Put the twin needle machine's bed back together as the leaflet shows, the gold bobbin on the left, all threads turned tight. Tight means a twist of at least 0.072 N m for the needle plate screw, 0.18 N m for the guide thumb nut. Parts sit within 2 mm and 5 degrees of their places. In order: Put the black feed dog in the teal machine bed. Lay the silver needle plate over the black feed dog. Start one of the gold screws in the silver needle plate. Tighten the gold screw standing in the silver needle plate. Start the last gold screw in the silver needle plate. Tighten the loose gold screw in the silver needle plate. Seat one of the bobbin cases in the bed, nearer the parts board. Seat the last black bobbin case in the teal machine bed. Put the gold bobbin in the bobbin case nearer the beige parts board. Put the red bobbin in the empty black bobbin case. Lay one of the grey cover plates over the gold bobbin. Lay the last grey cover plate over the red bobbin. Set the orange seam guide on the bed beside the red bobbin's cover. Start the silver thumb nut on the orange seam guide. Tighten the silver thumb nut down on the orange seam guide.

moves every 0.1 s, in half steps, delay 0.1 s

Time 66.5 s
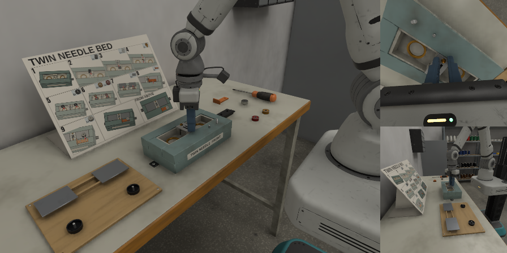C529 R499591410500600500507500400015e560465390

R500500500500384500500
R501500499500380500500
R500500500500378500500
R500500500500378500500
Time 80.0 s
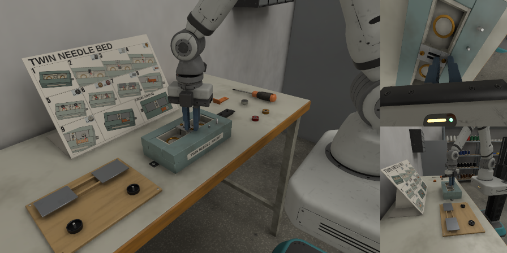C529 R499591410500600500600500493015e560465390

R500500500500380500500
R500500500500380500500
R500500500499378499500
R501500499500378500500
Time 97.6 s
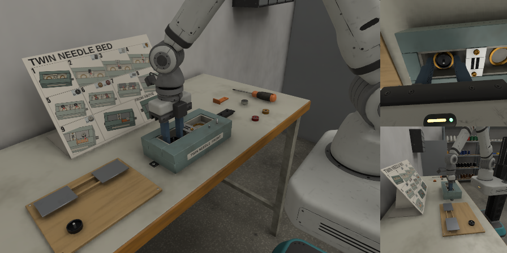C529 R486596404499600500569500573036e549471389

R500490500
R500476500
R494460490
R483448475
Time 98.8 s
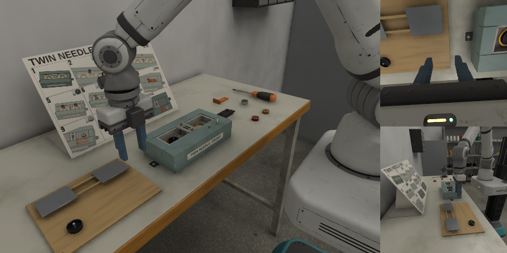C529 R462586369500600500569500573042e540476374

R436502410
R437506409
R440514411
R443526414
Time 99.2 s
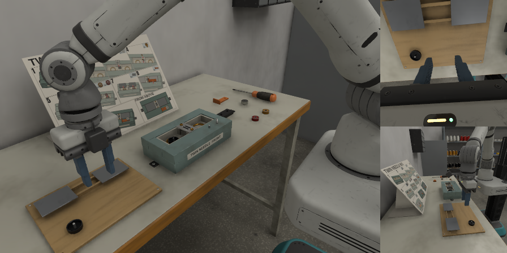C529 R449587350500600500569500573042e530486364

R450538429
R466548453
R483542475
R495530491
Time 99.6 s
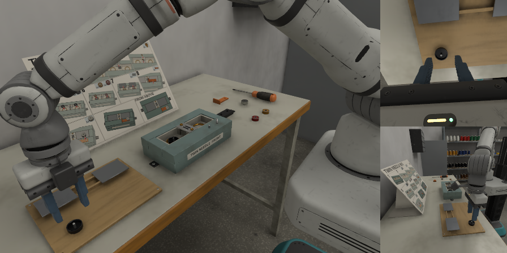C529 R441596339500600500569500573042e522497358

R499514499
R501506501
hold
hold
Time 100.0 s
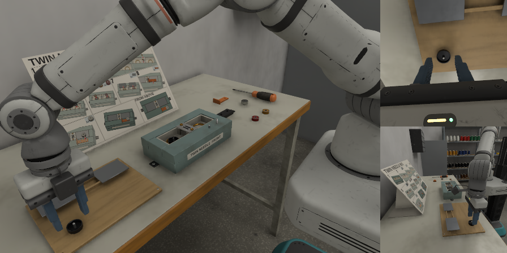C529 R441598338500600500569500573042e521498358

hold
hold
R500512500
R500522500
R500524500
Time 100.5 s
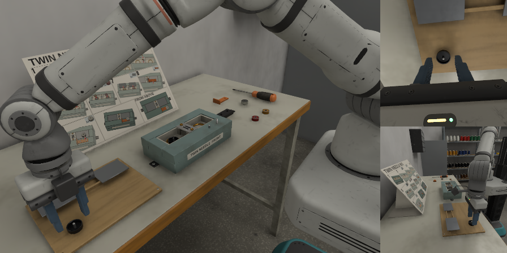C529 R441600338500600500569500573042e521499358

R500516500
R500508500
hold
hold
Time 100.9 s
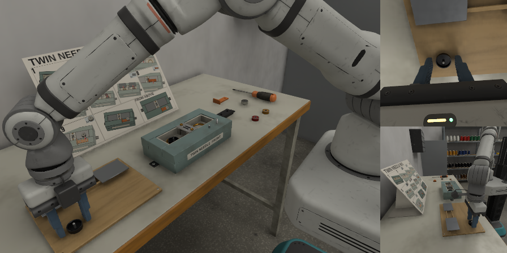C529 R441603338500600500569500573042e520500358

R500500500500500500460
R500500500500500500460
R500500500500500500460
R500498500500500500462
hold
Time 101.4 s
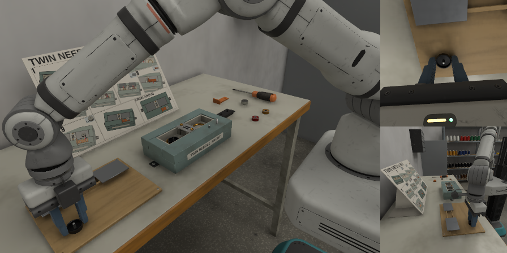C529 R441603338500600500569500573029e520500358

hold
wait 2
R501486501
R503468503
R513448515
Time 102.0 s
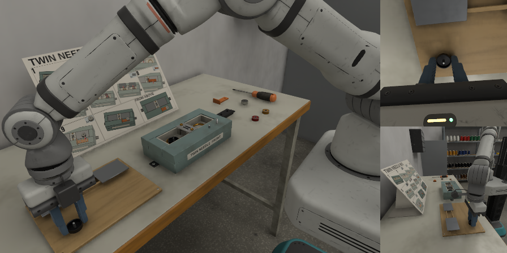C529 R441601339500600500569500573029e521498358

R524438530
R539440553
R553452571
R560466580
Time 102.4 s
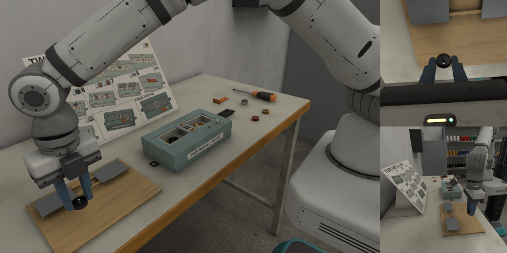C529 R447589347499600500569501573029e530486364

R562476582
R563486583
R564492585501500499500
R563496586
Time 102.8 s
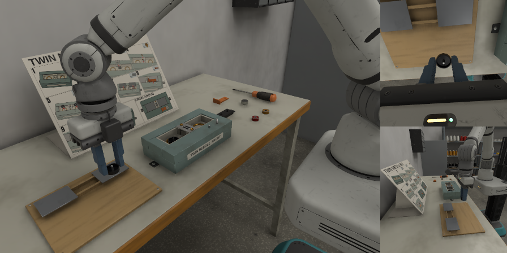C529 R460584365499600499569501573029e540476373

R563498586
R564500585
R564500585
R564498585
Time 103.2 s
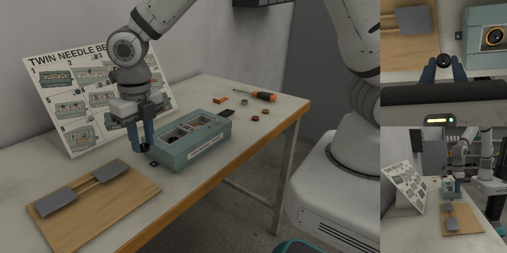C529 R474584383500600500569501573029e550469381

R564498585
R564498585
R564500585
R563500586
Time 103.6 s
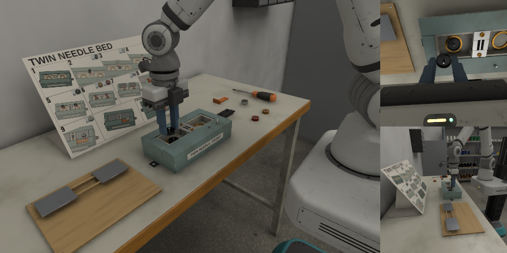C529 R488584402500600500569501573029e559465387

R562500584
R560508580
R554520573
R536536546
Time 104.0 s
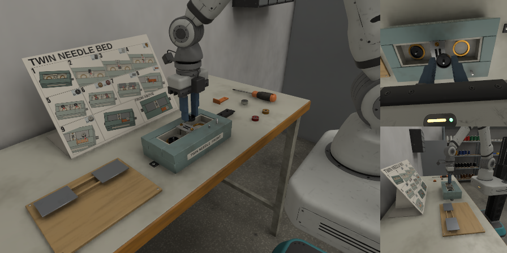C529 R501586419499600500569501573029e564464394

R516546521
R504538504
R500522500
R499510499
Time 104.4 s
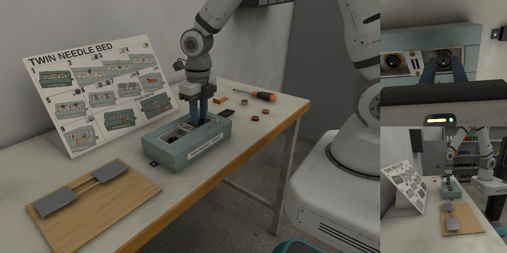C529 R505594424500600500569500573029e560466397

hold
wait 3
R500500500
R501502499
R501504499
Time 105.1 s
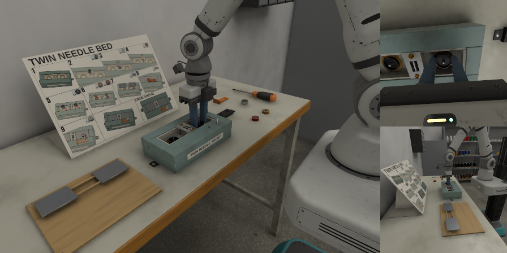C529 R505595424500600500569500573029e560466397

R500504500
R500504500
R500504500
R500504500
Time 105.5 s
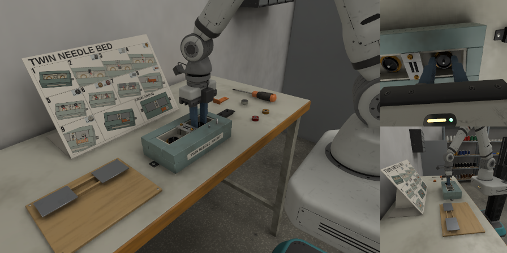C529 R505596424500600500569500573029e559467397

R500504500
hold
hold
R500502500500500500510
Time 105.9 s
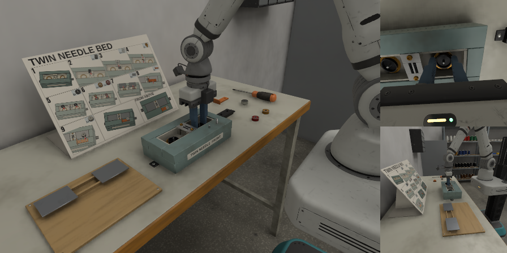C529 R505596424500600500569500573029e559467398

R500502500500500500506
hold
hold
R500496500
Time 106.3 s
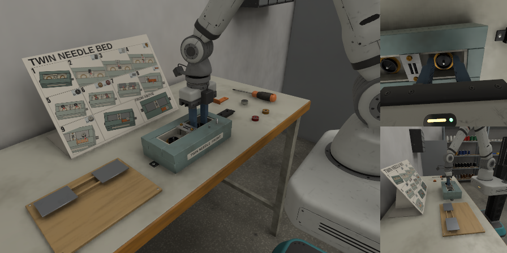C529 R505596424500600500569500573035e559467398

R500484500
R503468500
R515454508
R530446519
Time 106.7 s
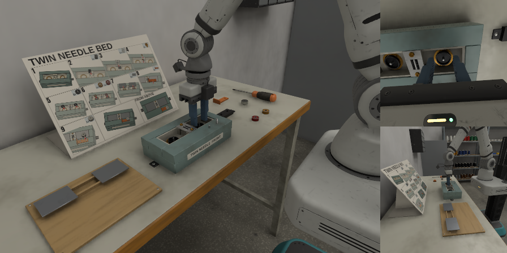C529 R506590424500600500569500573035e563465396

R556462536
R578486548500500500503
R587498556
R590500556
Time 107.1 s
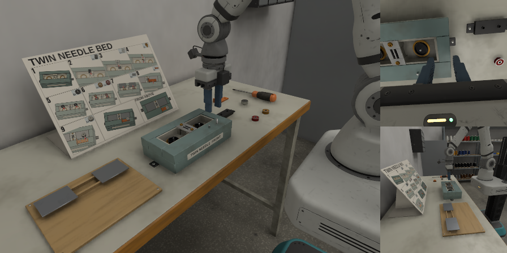C529 R521586434499600500569501573038e574461396

R592500558
R592500558
R589502558
R590504556
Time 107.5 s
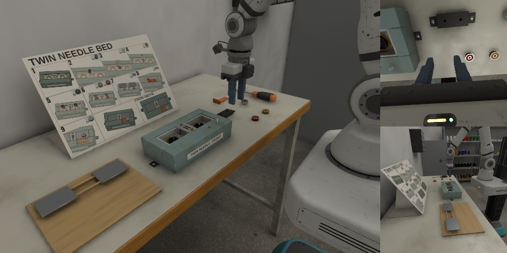C529 R540586446499600500569501573038e582459399

R590510556
R587518556
R582532553
R572546548
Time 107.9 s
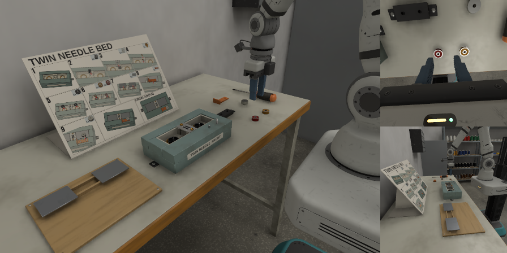C529 R559590458499600500569501573038e587460405

R551552533
R527550519
R511538506
R503524503
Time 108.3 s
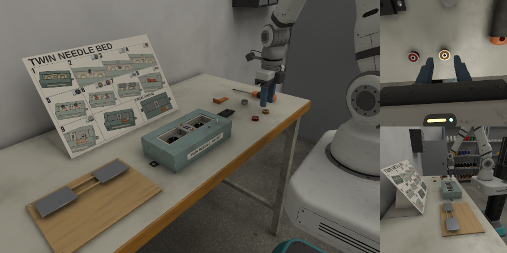C529 R566600462499600500569500573038e586464415

hold
R500502500
hold
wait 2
R500508500
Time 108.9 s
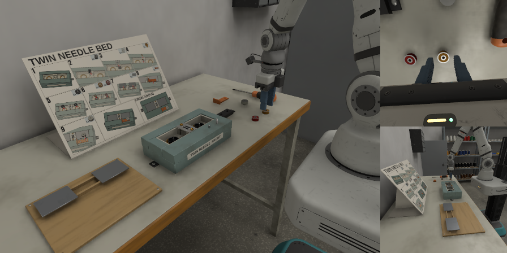C529 R566601462500600500569500573038e585464416

R500516500
R500518500
R500514500
hold
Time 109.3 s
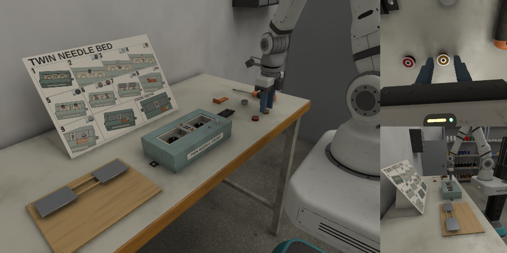C529 R566604462500600500569500573038e584466419

hold
R500500500500500500462
hold
hold
hold
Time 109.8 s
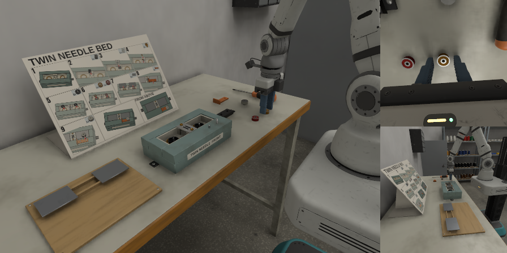C529 R566605462500600500569500573030e584466419

hold
hold
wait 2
R499484499
R495466497
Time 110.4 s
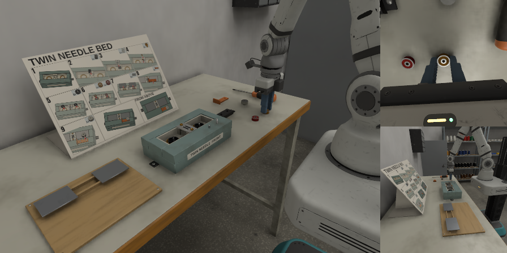C529 R566604462500600500569500573024e584465418

R485446489
R470436478
R450436462
R432446451
